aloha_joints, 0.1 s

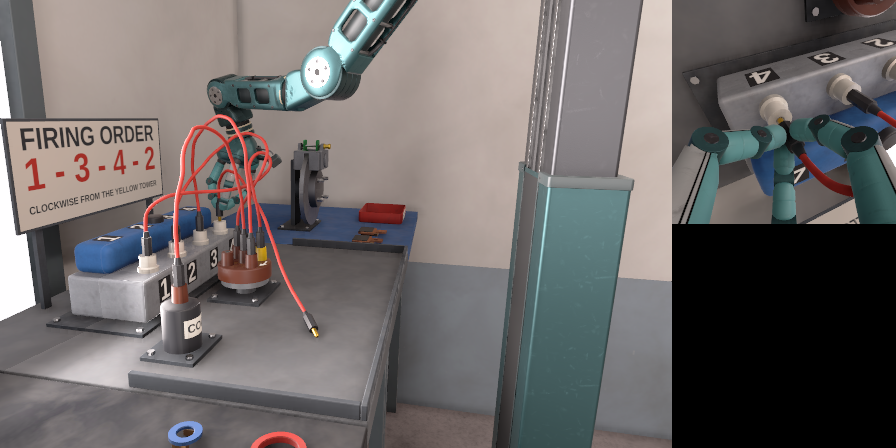R joints 21 34 58 -16 -100 -73, 534 -143 938, 20 32 -92, 61 69 38, 8, tips 0 -7 147, 13 7 150, -13 8 151. Torso joints 836. Base. Camera 98 814 1130, 19 -96 -22, -98 -19 2
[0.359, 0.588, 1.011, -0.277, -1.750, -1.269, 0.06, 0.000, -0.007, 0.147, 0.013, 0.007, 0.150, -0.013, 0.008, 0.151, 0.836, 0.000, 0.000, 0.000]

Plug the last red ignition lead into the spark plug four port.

[0.359, 0.589, 1.004, -0.277, -1.748, -1.268, 0.00, 0.000, -0.002, 0.144, -0.005, -0.003, 0.139, 0.005, -0.003, 0.139, 0.836, 0.000, 0.000, 0.000]
